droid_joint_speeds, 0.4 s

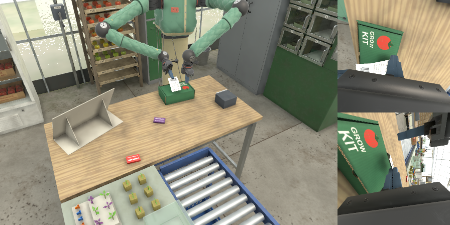R joints 77 50 -113 124 -10 -60 11, 728 -140 159, 87 23 -43, 41 11 90, 0. L joints 100 15 -123 89 -77 60 -8, 800 -41 163, -3 -1 -100, 97 26 -3, 0. Torso joints 801. Base. Camera 2336 -358 1135, -77 9 -63, 12 99 0

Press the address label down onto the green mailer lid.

[0.00, -0.01, 0.00, 0.00, 0.00, -0.01, 0.00, 1.00, 0.00, 0.00, 0.00, 0.00, 0.00, 0.00, 0.00, 1.00, 0.000, 0.000, 0.000, 0.000]
